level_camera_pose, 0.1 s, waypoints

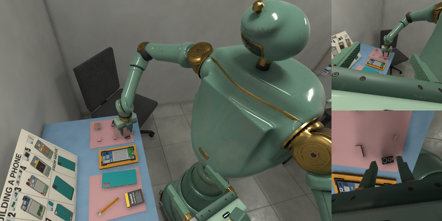R -150 850 679, -3 100 4, 81 0 58, 42. L 103 443 211, -53 10 84, 85 10 52, 110. Base. Camera 898, 6 70 71, 100 -9 0
R463713420497600504581500558042 L526611303447510584585510552110 B500500500

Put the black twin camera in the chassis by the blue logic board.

R463715420502600501580498560038
